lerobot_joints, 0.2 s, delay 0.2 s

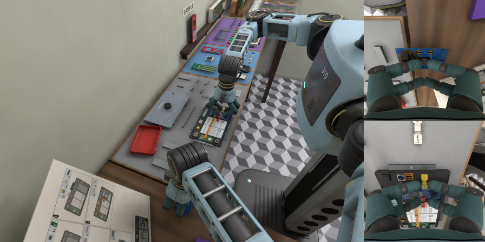R joints 79 45 -95 125 -103 79 88, 357 -96 3, 1 9 -100, -99 12 0, 12, tips 19 -14 109, 19 14 109, -19 14 109, -19 -14 109. L joints 76 79 -85 123 -103 78 129, 416 303 31, 14 -1 -99, 12 99 1, 8, tips 19 12 109, 19 -12 109, -19 -6 107, -19 6 107. Torso joints 616. Base. Camera 318 499 586, 24 -64 -73, -95 -30 -5
{"right_j1.pos": 79.2, "right_j2.pos": 45.0, "right_j3.pos": -94.7, "right_j4.pos": 125.3, "right_j5.pos": -103.4, "right_j6.pos": 79.4, "right_j7.pos": 88.2, "right_grip.pos": 11, "right_thumb_x.pos": 18.6, "right_thumb_y.pos": -13.9, "right_thumb_z.pos": 108.7, "right_index_x.pos": 18.6, "right_index_y.pos": 14.3, "right_index_z.pos": 108.9, "right_middle_x.pos": -18.6, "right_middle_y.pos": 13.9, "right_middle_z.pos": 109.1, "right_ring_x.pos": -18.6, "right_ring_y.pos": -13.8, "right_ring_z.pos": 109.2, "left_j1.pos": 76.0, "left_j2.pos": 78.6, "left_j3.pos": -85.0, "left_j4.pos": 123.4, "left_j5.pos": -102.6, "left_j6.pos": 78.1, "left_j7.pos": 128.9, "left_grip.pos": 7, "left_thumb_x.pos": 18.6, "left_thumb_y.pos": 11.9, "left_thumb_z.pos": 109.0, "left_index_x.pos": 18.6, "left_index_y.pos": -11.9, "left_index_z.pos": 109.0, "left_middle_x.pos": -18.6, "left_middle_y.pos": -6.1, "left_middle_z.pos": 107.4, "left_ring_x.pos": -18.6, "left_ring_y.pos": 5.9, "left_ring_z.pos": 107.4, "t1.pos": 615.5, "forward.pos": 0.0, "left.pos": 0.0, "turn_left.pos": 0.0}

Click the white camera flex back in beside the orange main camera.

{"right_j1.pos": 81.3, "right_j2.pos": 55.1, "right_j3.pos": -92.3, "right_j4.pos": 130.1, "right_j5.pos": -99.6, "right_j6.pos": 80.9, "right_j7.pos": 83.5, "right_grip.pos": 7, "right_thumb_x.pos": 18.6, "right_thumb_y.pos": -11.9, "right_thumb_z.pos": 107.2, "right_index_x.pos": 18.6, "right_index_y.pos": 11.2, "right_index_z.pos": 107.6, "right_middle_x.pos": -18.6, "right_middle_y.pos": 10.9, "right_middle_z.pos": 107.8, "right_ring_x.pos": -18.6, "right_ring_y.pos": -10.7, "right_ring_z.pos": 107.8, "left_j1.pos": 76.0, "left_j2.pos": 78.6, "left_j3.pos": -85.0, "left_j4.pos": 123.5, "left_j5.pos": -102.6, "left_j6.pos": 78.1, "left_j7.pos": 128.9, "left_grip.pos": 0, "left_thumb_x.pos": 18.6, "left_thumb_y.pos": 7.3, "left_thumb_z.pos": 105.8, "left_index_x.pos": 18.6, "left_index_y.pos": -5.5, "left_index_z.pos": 104.6, "left_middle_x.pos": -18.6, "left_middle_y.pos": -2.4, "left_middle_z.pos": 104.8, "left_ring_x.pos": -18.6, "left_ring_y.pos": 2.2, "left_ring_z.pos": 104.8, "t1.pos": 615.5, "forward.pos": -0.2, "left.pos": -0.2, "turn_left.pos": 0.0}
